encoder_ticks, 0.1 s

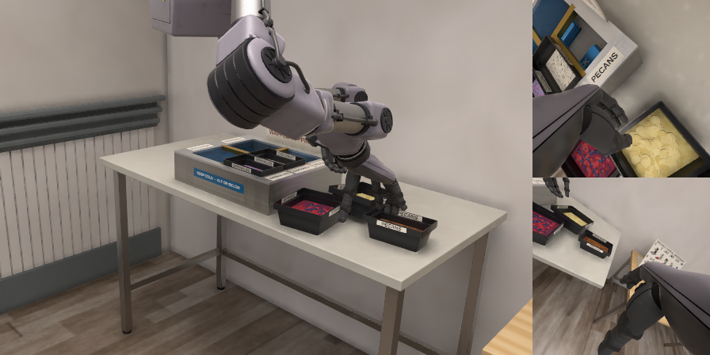R joints -38 54 127 -153 42 -157, 270 -281 1014, 0 0 -100, 97 25 0, 96, tips 15 -12 123, 26 105 124, 5 106 125, -16 106 122, -40 102 103. L joints 26 0 61 4 -93 110, 529 250 929, 13 -61 -78, 33 -72 61, 20, tips 15 -29 124, 22 -64 126, 5 -65 125, -12 -64 121, -32 -65 109. Torso joints 670. Base. Camera -307 -1183 1427, 35 88 -31, 93 -36 4
1612,2661,3491,302,2530,258,96,15,-12,123,26,105,124,5,106,125,-16,106,122,-40,102,103,2344,2052,2743,2088,994,3297,20,15,-29,124,22,-64,126,5,-65,125,-12,-64,121,-32,-65,109,670,0,0,2048

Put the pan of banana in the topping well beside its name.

1613,2662,3490,303,2529,258,96,15,-12,123,26,105,124,5,106,125,-16,106,122,-40,102,103,2357,2045,2691,2080,1030,3302,20,15,-29,125,22,-64,126,5,-65,125,-13,-65,121,-32,-65,109,670,0,0,2048
